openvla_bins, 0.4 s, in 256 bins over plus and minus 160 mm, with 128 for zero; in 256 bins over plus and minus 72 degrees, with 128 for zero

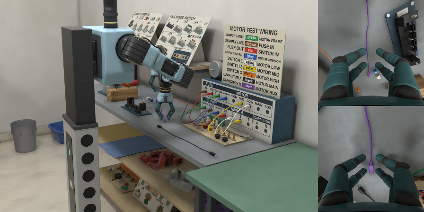R 32 54 2045, -1 96 27, 100 0 4, 20, tips 18 -18 131, 19 18 131, -19 18 131, -19 -18 131. L -6 -99 2231, 0 96 27, -99 3 -11, 19, tips 18 18 131, 19 -18 131, -19 -18 131, -19 18 131. Base. Camera 1437, 1 -96 -27

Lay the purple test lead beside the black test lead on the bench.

128 132 129 128 128 128 45 128 128 128 128 128 128 128 128 128 128 128 128 128 128 128 128 128 128 45 128 128 128 128 128 128 128 128 128 128 128 128 128 128 128
